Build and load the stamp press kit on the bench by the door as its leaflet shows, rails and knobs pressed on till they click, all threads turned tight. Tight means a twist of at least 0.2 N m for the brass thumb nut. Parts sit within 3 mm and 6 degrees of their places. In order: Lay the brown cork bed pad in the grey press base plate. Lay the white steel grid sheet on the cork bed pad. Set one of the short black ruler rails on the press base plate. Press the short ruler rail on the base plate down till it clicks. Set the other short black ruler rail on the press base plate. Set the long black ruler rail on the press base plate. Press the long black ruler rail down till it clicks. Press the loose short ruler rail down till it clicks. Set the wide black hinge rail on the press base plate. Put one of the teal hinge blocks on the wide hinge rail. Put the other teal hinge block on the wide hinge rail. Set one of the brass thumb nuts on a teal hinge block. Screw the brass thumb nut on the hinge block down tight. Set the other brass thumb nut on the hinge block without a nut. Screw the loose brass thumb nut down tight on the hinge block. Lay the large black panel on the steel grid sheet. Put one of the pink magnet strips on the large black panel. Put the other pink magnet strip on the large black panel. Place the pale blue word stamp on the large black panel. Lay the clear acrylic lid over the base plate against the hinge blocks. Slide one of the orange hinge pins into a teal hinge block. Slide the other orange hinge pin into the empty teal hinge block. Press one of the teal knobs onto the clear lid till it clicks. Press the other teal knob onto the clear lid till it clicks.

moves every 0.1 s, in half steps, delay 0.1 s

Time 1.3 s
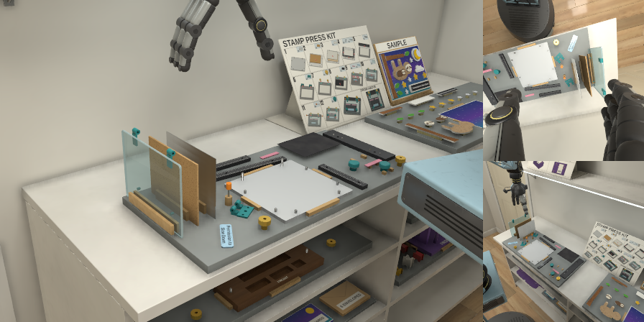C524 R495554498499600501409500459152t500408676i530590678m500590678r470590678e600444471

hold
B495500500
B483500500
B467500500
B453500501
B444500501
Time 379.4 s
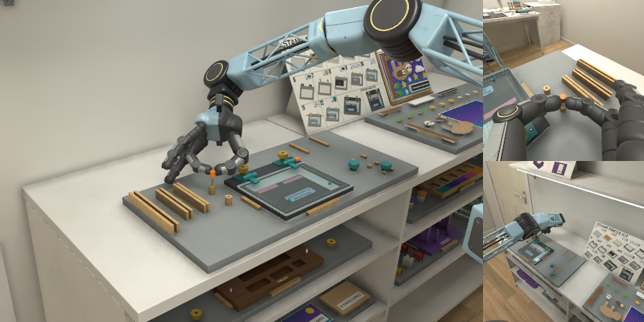C524 R489624509494551414400499506004t500484658i530598675m500512660r470599674e582542513

R508462497524514497500e536398499
R512466496538520495500e561374500
R513476492546524494500e572370497
R511482493552528493500e573372489
R511488491557532491500e561374472
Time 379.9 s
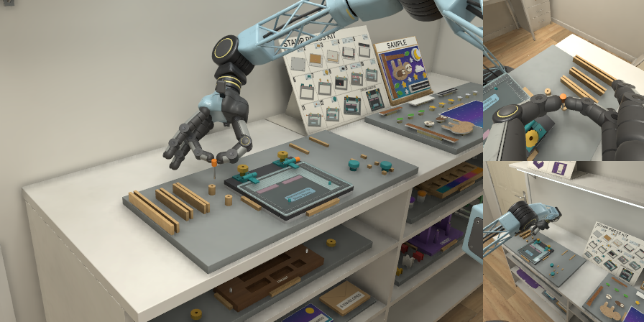C524 R490617509486569429402500519004t500485658i530596676m500512660r470596676e593519513

R511492489563534486500e542380454
R510494487562534484500e516388435
R509496489558532480500e483400417
R507498491552530479500e462418410
R505502491550528477500e448440412
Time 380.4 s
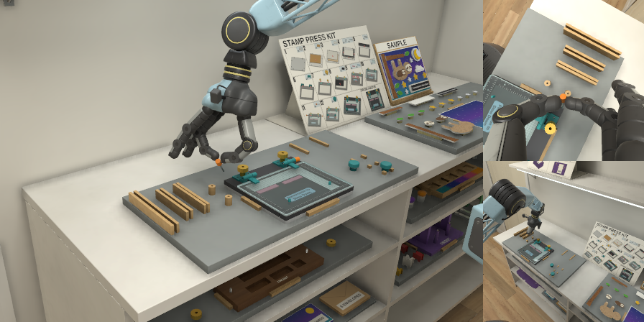C524 R493616507483595475411495545004t500485658i530596676m500512660r470596676e601491501

R507506491549528473500e439464419
R505510491548528470500e428488429
R503514492548530468500e422512442
R503524494550530465500e409540455
R503538494551532461500e399572469
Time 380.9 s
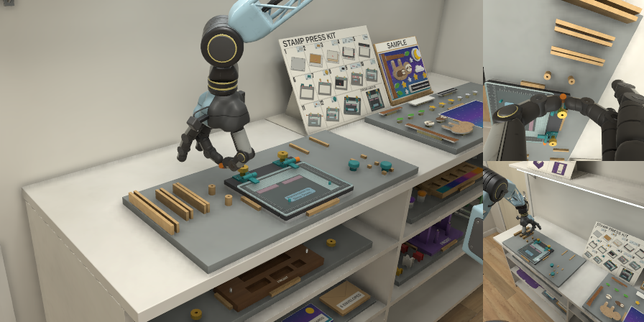C524 R495617506503599516423492563004t500485658i530596676m500512660r470596676e586483483

R501546496542528466500
R500548498529520476500
R504534499516510486500
R504522499
hold
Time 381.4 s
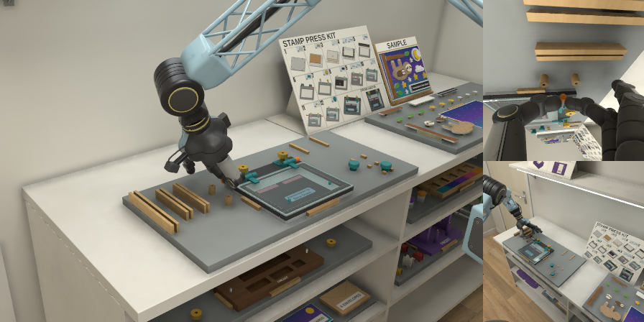C524 R496627505530587540435488575004t500485658i530596676m500512660r470596676e567498476

hold
hold
hold
hold
R502502500
R504504499
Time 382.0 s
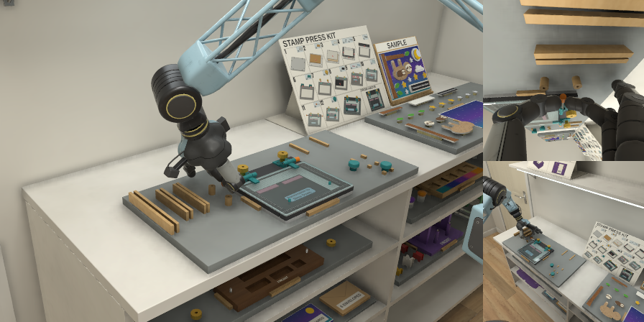C524 R496628505531586541435488575004t500485658i530596676m500512660r470596676e566499476

R506506499
hold
R504500501
R507500505
R507500507
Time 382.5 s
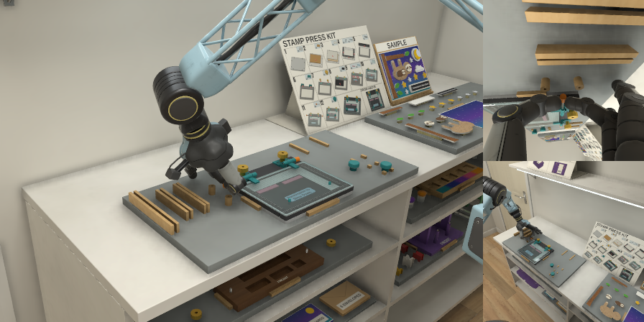C524 R497629505531586541435488575004t500485658i530596676m500512660r470596676e566499476

hold
hold
hold
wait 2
R502500500
R504500501
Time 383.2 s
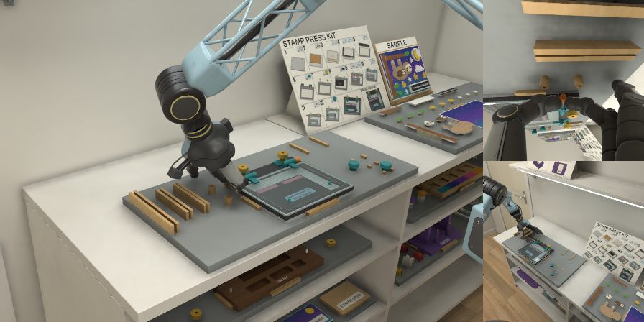C524 R497629506531586541435488575004t500485658i530596676m500512660r470596676e567498476

R504500503
R505500505
R507500505
R509500505
R509500507t500507496i500499500m500491497r500499501
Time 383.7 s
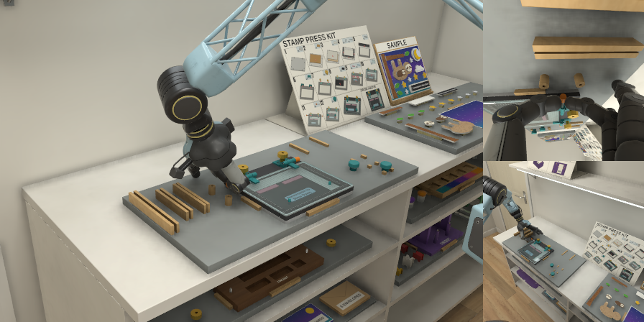C524 R498629507531586541435488575004t500485658i530596676m500512660r470596676e567498476

R509500509
R509500509
R509500509
R509500507
R509500507m500490494
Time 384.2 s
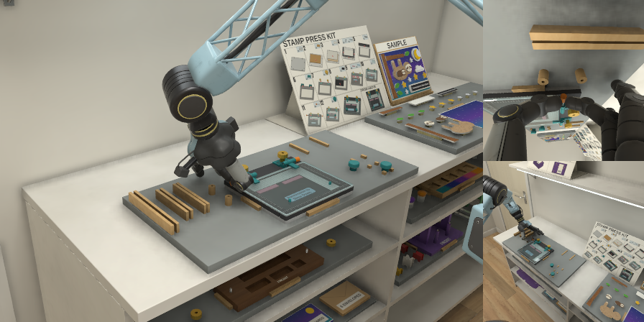C524 R500629509531586541435488575004t500485658i530595676m500513661r470595676e569497477

R511498507
R511500507
R511500509
R509500509
R511500509
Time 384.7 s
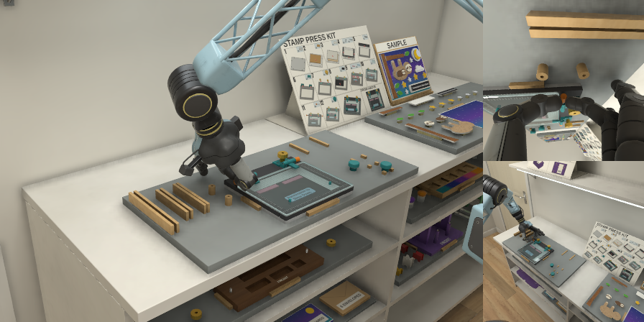C524 R503629511531586541435488575004t500485658i530595676m500513661r470595677e570496478

R509500509
R509500507
R507500505
hold
hold
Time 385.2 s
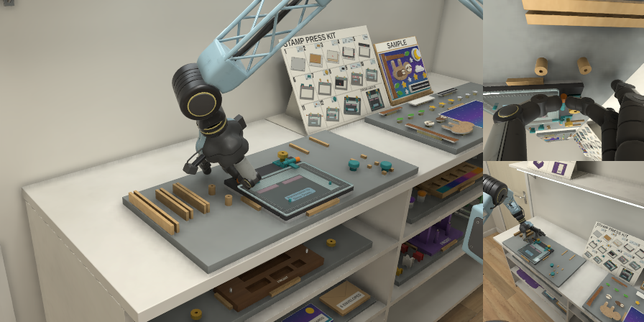C524 R504629512531586541435488575004t500486658i530595676m500513661r470595677e571495479

R500500500
hold
hold
hold
Rt500504497m500492495
Rt500501499m500497498
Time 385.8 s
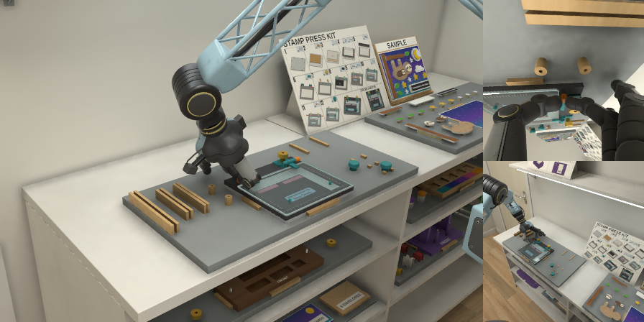C524 R504629512531586541435488575004t500486658i530595676m500513661r470595677e571495479

Rt500499500m500501500
hold
Rt500499500m500502500
Rt500497500i500509496m500503500r500508496
Rt500496500i500517491m500504499r500517491
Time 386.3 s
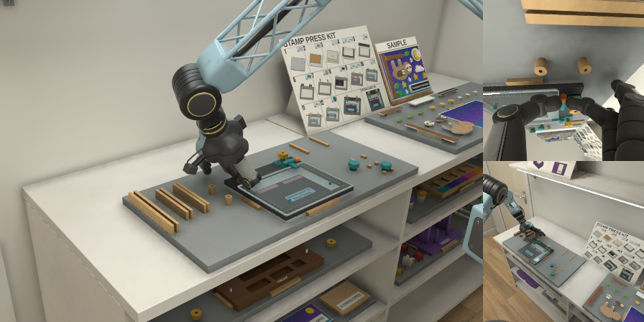C524 R504629512531586541435488575006t500485657i530595676m500514661r470595677e571495479

Ri500520488r500521487
Ri500519487r500519487
Ri500513490r500513489
R502498500i500509492r500509492
R502490502i500505495r500505495
